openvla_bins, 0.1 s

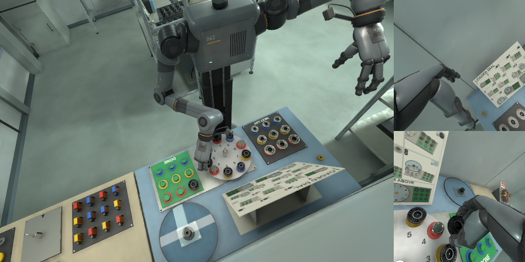R 48 147 896, 14 53 84, -38 81 -45, 47, tips 17 15 123, 26 78 125, 6 78 125, -14 43 56. L 453 -161 560, 14 54 83, -24 -80 55, 96, tips 17 13 122, 29 -106 123, 6 -107 125, -13 -40 67. Base. Camera 932, -14 -54 -83

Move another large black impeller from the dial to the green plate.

114 140 129 127 126 128 86 128 128 128 128 128 128 128 128 128 128 128 128 128 128 128 128 128 128 255 128 128 128 128 128 128 128 128 128 128 128 128 128 128 128
